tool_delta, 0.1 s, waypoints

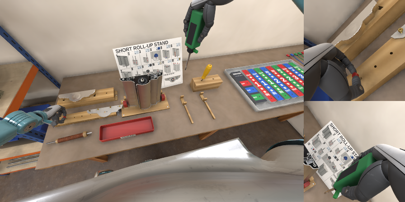R 145 196 398, 0 100 0, -52 0 85, 36, tips 14 20 124, 24 70 125, 6 71 125. L -498 589 269, 0 100 1, 20 1 -98, 1, tips 17 -34 106, 19 -57 108, 7 -44 65. Base. Camera 624, 0 84 55, 100 0 0

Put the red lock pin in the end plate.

R500499499500500499486t503531491i498483495m499485495 L525499474500500500499t501496498i501506497m500499498 B500500500
